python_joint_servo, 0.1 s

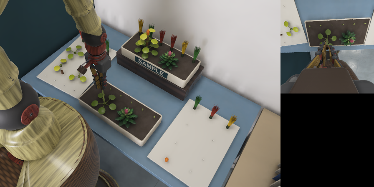R joints -8 0 47 116 -1 17 8, 380 47 215, -1 0 -100, 0 -100 0, 9. Torso joints 380. Base. Camera -54 -436 1053, 48 32 -82, 58 -81 3
arm.servo_j([-0.133, -0.008, 0.829, 2.026, -0.010, 0.297, 0.138])
arm.gripper.move(0.009)
torso.move(0.380)
base.move(0.000, 0.000, 0.000)

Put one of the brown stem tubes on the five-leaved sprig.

arm.servo_j([-0.134, 0.002, 0.840, 2.021, -0.010, 0.278, 0.139])
arm.gripper.move(0.000)
